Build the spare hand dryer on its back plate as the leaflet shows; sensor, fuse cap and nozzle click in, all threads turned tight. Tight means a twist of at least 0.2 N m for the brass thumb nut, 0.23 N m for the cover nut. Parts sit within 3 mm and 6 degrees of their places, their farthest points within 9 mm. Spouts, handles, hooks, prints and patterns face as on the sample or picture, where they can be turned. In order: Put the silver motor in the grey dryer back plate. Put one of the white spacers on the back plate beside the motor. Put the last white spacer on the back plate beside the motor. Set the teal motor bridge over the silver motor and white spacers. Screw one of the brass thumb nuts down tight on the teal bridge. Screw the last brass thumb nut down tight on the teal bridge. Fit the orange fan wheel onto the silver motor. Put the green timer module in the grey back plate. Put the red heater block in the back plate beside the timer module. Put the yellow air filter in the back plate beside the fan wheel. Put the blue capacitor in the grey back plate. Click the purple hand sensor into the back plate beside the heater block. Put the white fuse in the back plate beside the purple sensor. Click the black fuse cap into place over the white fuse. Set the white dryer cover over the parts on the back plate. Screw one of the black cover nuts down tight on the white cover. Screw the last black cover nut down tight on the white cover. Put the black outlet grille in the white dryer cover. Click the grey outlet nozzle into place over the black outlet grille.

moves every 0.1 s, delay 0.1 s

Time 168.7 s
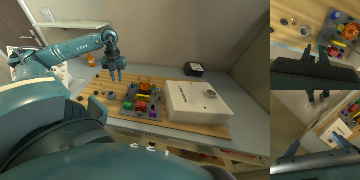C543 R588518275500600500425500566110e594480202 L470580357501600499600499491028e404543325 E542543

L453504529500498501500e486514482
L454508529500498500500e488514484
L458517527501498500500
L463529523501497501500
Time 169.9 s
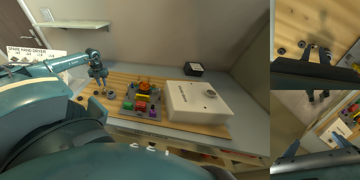C543 R588518275500600500425500566110e594480202 L443607373500600500600500497028e396549314 E542543

hold
hold
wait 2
L502508498
L504516496
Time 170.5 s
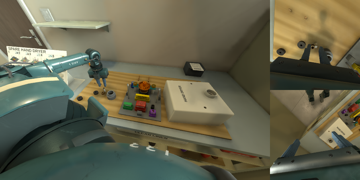C543 R588518275500600500425500566110e594480202 L443607373500600500600500498028e396549314 E542543

L503518496
L501514499500500500480
L500508500
L500503500
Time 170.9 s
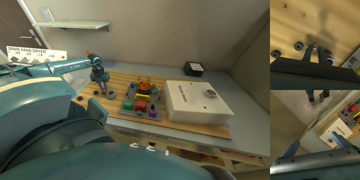C543 R588518275500600500425500566110e594480202 L444614372500600500600500498013e397549314 E542543

L500501500
hold
hold
L500487500500500500497
L500472500
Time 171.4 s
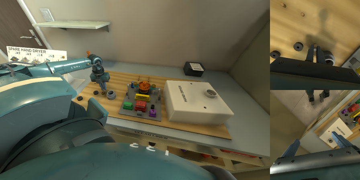C543 R588518275500600500425500566110e594480202 L444612372500600500600500498010e397549314 E542543

L500457500e499503498
L501448499e501504501
L506444497
L512447494
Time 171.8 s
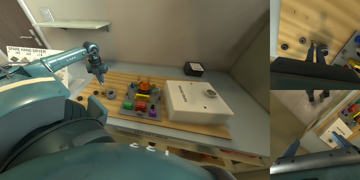C543 R588518275500600500425500566110e594480202 L444595372500600500600500498009e396550314 E542543

L525455489
L537464484
L546476480
L550486477
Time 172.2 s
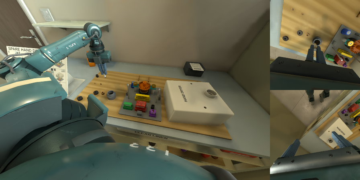C543 R588518275500600500425500566110e594480202 L458576365500600500600500497009e402544322 E542543

L552493476
L552496476499500499500
L553497476
L553497476e531479523
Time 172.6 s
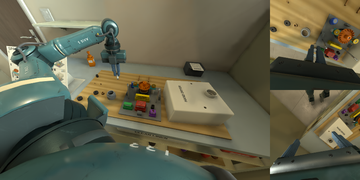C543 R588518275500600500425500566110e594480202 L480573355500600500600500497009e412537332 E542543

L552497476
L552496476
L552498476
L552500476
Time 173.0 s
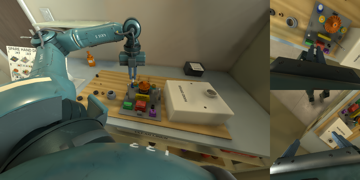C543 R588517275500600500425500566110e594480202 L502572346499600500600501498009e429528341 E542543

L552507476e548485515
L549515478e547487511
L540529482
L529541487
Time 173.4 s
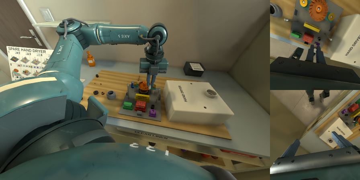C543 R588518275500600500425500566110e594480202 L521576337499600500600501498009e444523346 E542543

L515548493
L505549499
L500540501
L499528500500500499500
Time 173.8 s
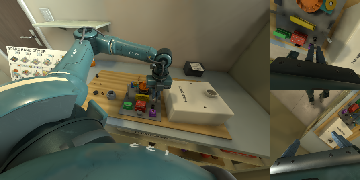C543 R588518275500600500425500566110e594480202 L527598335499600500600501498009e454530349 E542543

L500517500
L500511500
L500505501
hold
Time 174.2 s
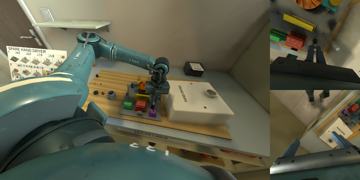C543 R588518275500600500425500566110e594480202 L527603334500600500600500498009e455533349 E542543

hold
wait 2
L500501500
L500503500
L500506500
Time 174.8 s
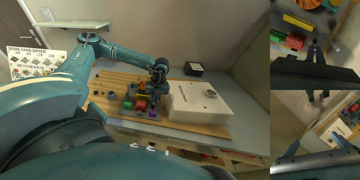C543 R588518275500600500425500566110e594480202 L527603335500600500600500498009e455533349 E542543

L500508500
L500512500
L500515500e502504501
L500515500e504503500
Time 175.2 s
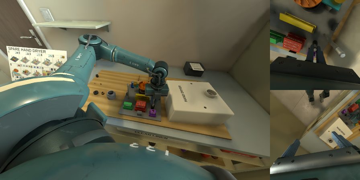C543 R588518275500600500425500566110e594480202 L526608335500600500600500498009e455534350 E542543

L500513500
L500507500
L500503500
hold
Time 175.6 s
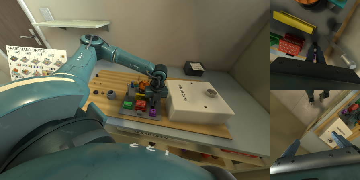C543 R588517275500600500425500566110e594480203 L527610335500600500600500498009e456535350 E542543

hold
L500503500499500500510
hold
hold
hold
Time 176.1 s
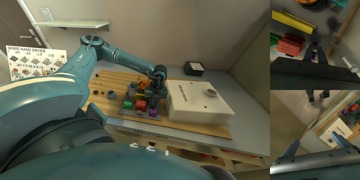C543 R588517275500600500425500566110e593480202 L527611335500600499600500498019e456535350 E542543

L500497500
L500487500501500500500
L500473500
L500458500502500500500
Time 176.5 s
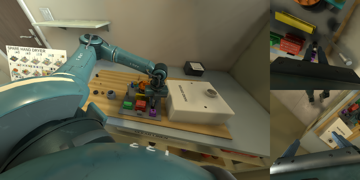C543 R588517275500600500425500566110e594480202 L527606335500600500600500498019e455533349 E542543

L499448501503499500519
L494446504503499500500e489476495
L487450510503499500500
L475462520503499500500
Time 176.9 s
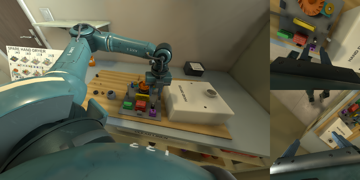C543 R588517275500600500425500566110e594480202 L524584337501600505600499499038e450525347 E542543

L464477529503499501500
L457491535503499501500
L455501536504499500500
L455507535504499500500
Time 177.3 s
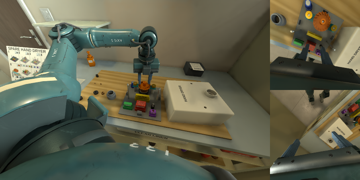C543 R588517275500600500425500566110e594480202 L507579350501600509600499500038e432528343 E542543

L455509535504499501500
L456509536503499501500
L456509536503499501500
L456510535504499501500
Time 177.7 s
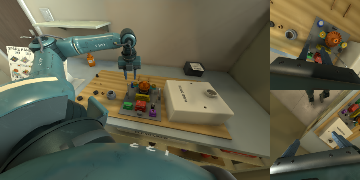C543 R588517275499600500425500566110e594480202 L488582365500599513600500502038e417536336 E542543

L456510535504499500500
L455509535504499500500
L456509535504499500500
L456509535504499501500
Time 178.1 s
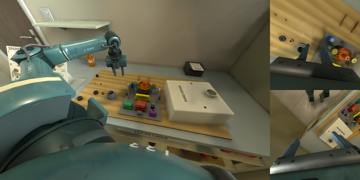C543 R588517275500600500425500566110e594480202 L469587379500598518600499503038e407541328 E542543

L456509535503499501500
L456509535503499501500
L456509535504500500500
L456509535504499500500
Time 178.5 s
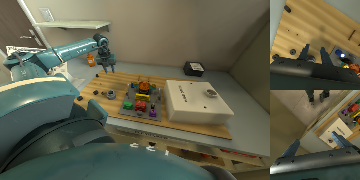C543 R588517275500600500425500566110e594480202 L451591394499597523600500504038e403543324 E542543

L456509535504499500500
L457509535504499500500
L457510535504499501500
L458512534504499501500
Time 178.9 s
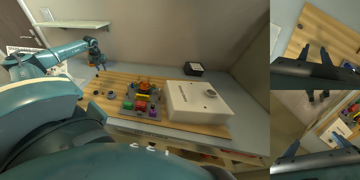C543 R588517275500600500425500566110e594480202 L434594407499596527600499505038e403543323 E542543

L459516533504500500500
L463522530503500500500
L470526526503499500500
L482525517503499501500e512498511
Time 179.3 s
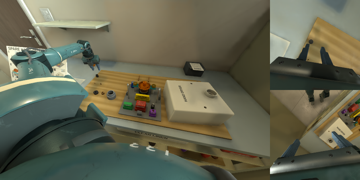C543 R588517275500600500425500566110e594480202 L417602420499595531600500506038e407542328 E542543

Re501498500 L492521509e508497507
L498516503
L500511502
hold
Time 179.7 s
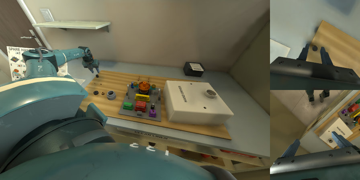C543 R588518275500600500425500566110e594480202 L413611423498594533600500506038e412543332 E542543

L501502500
hold
hold
hold
L502509499
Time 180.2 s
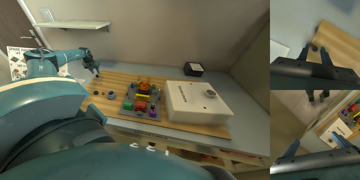C543 R588518275500600500425500566110e594480202 L413612423498594533600500506038e412543332 E542543

L504517497
L504518497
L501514499501500499473
L500508500
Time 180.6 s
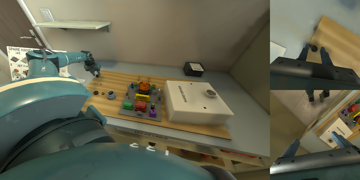C543 R588518275500600500425500566110e594480202 L414618422498594534600500506037e412544332 E542543

L500504500500500500500
hold
hold
hold
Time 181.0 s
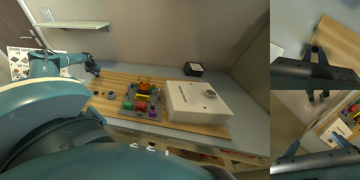C543 R588518275500600500425500566110e594480202 L414619423498594534600500506020e413544333 E542543

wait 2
L501488499
L503475497500501500500
L511463491500502500500
L520459484500502500500
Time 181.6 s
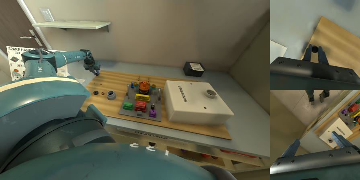C543 R588518275500600500425500566110e594480202 L416610421499594534600500505020e409543329 E542543

L530463477500502500500e481505481
L536472472500502500500e486508483
L540480469500502500500e489508486
L542485468499502500500e493505490
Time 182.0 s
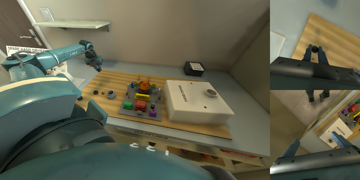C543 R588517275500600500425500566110e594480202 L428597411499594535600500502020e403544323 E542543

L543490467499503499500e495505493
L544492466499503499500
L544492466499503500500
L544491466499502500500
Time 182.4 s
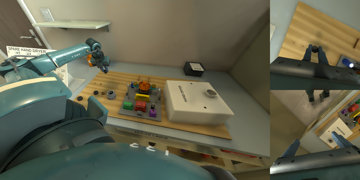C543 R588518275500600500425500566110e594480202 L446593398500594534600500499020e400546320 E542543

L544492466499502500500
L543492466500503499500
L543492466500503499500
L544491466499503500500
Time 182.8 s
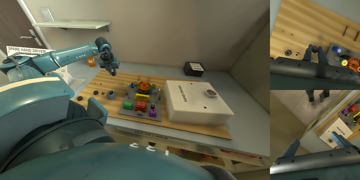C543 R588518275500600500425500566110e594480202 L467589382502594535600500495020e403544323 E542543

L544491467499503500500
L544491467
L543491466499502499500
L543491466499503500500e528483522
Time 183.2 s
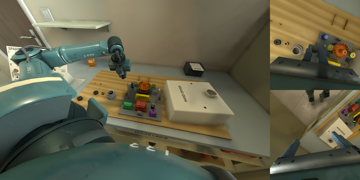C543 R588518275500600500425500566110e594480202 L483585369503594534600500492020e408541329 E542543

L543491467500503500500e531479522
L543491467500503500500
L544492466499503499500
L544492466499503499500
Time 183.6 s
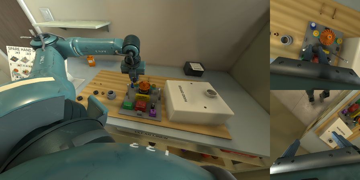C543 R588517275500600500425500566110e594480202 L503581354504594534599500487020e427530341 E542543

L543496466
L542503466499502500500
L539516469499503500500e551490510
L533528475500503499500
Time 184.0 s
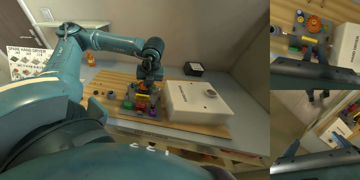C543 R588518275500600500425500566110e594480202 L521582340505594533599500484020e448524347 E542543

L520538485500503499500
L509542493
L502536498
L500525499500501500500
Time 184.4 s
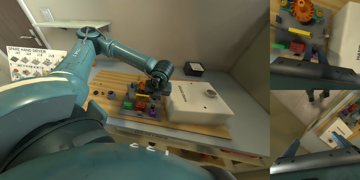C543 R588518275500600500425500566110e594480202 L527598336506594533598500482020e457530349 E542543

L500515500
L500510500
L500505500
L500502500
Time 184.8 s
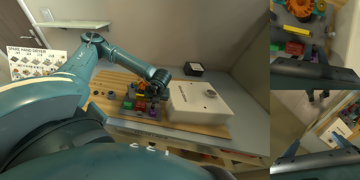C543 R588518275500600500425500566110e594480202 L527603336506594533598500481020e458532350 E542543

hold
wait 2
L500502500
L500504501
L500506500
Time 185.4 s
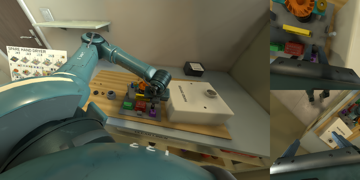C543 R588518275500600500425500566110e594480202 L527604336506594533598500481020e458533350 E542543

L500507500
L500511500e501502501
L500514500e502503501
L500514500e502505501
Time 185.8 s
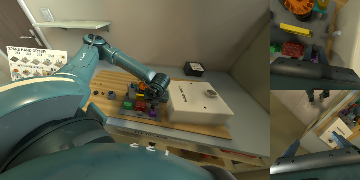C543 R588518275500600500425500566110e594480202 L527609336506594533598500481020e459535350 E542543

L500512501e503507500
L500513502e500506501
L501516503e501506501
L501517503
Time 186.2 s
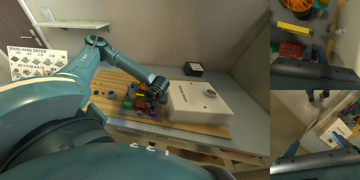C543 R588517275500600500425500566110e594480203 L527610337507594535598500481020e461535351 E542543

L500516503
L500513502
L500509502
L500505501
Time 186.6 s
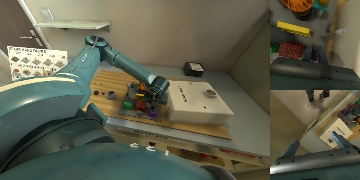C543 R588518275500600500425500566110e594480203 L527610336507594534598500481020e460535350 E542543

L500502500
L500501500
hold
hold
L500500500
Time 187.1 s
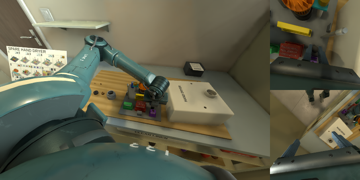C543 R588518275500600500425500566110e594480202 L527610336507594534598500481020e460535350 E542543

L500499500
L500498500
L500498500499500500500
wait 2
L500498500500500500510
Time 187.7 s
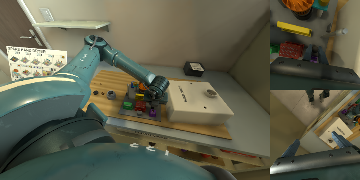C543 R588518275500600500425500566110e594480202 L527610336507594533598500481020e459535350 E542543

hold
hold
hold
L499495500499501500500
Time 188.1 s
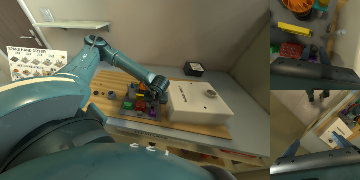C543 R588518275500600500425500566110e594480202 L527609336507594533598500481030e459535350 E542543

L498484501499503500500
L492477503498507501500
L484476505496513501500
L478478507495517502500
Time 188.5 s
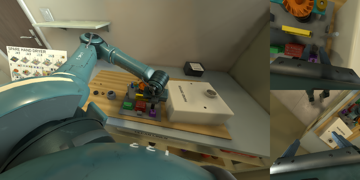C543 R588518275500600500425500566110e594480202 L525604336508595531597500476030e455533349 E542543

L476480508495518502500
L475481509495518503500
L475481509495519504500
L474481508495519504500
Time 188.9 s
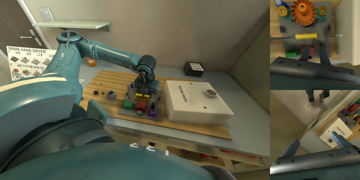C543 R588518275499600500425500566110e594480202 L514594340512597520586500449030e433532344 E542543

L474482508495518504500
L474482509496518505500
L474482509496519505500
L474482509496519505500
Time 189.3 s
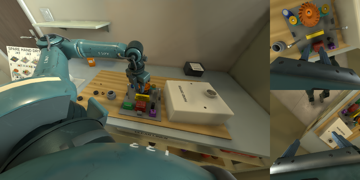C543 R588518275500600500425500566110e594480202 L503586343511599510569500428030e422534338 E542543

L474482508497518506500
L474483508497518506500
L475485508497517506500
L479488507498514505500
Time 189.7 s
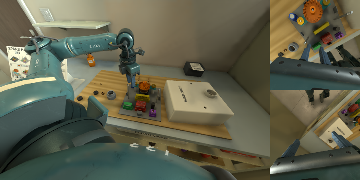C543 R588518275500600500425500566110e594480202 L494579346506600503550500414030e417535336 E542543

L484491505499511504500
L489495503499508503500
L493498503499505502500
L495499502500503501500
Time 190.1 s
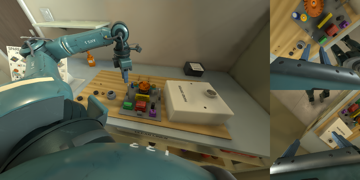C543 R588518275500600500425500566110e594480202 L486575348500600499534499406030e414536334 E542543

hold
hold
hold
B500499503
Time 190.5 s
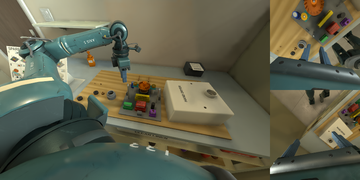C543 R588518275500600500425500566110e594480202 L485575349500600500532500405030e414536333 E542543

B501497510
B501494522
B502491534
B502487545
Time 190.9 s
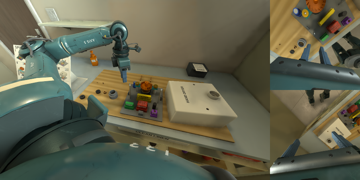C543 R588518275500600500425500566110e593480201 L485575348500600500532500405030e415536335 E542543

B503485554
B504483563
B504481570
B504479575
